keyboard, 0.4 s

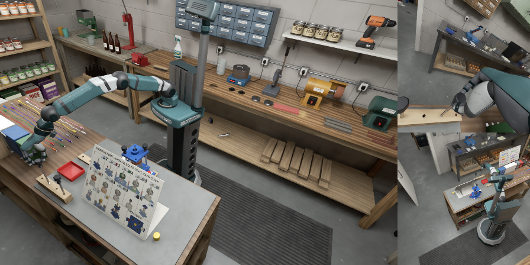R -690 785 706, 9 98 -16, -86 0 -51, 13, tips 15 26 124, 16 64 126, 7 44 68. Base. Camera 1008, 6 61 79, 100 -9 0

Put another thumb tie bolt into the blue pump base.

> d41 r65 w6 q2 x13 thumb 0 3 0 index 1 -3 -1 middle 0 0 -3
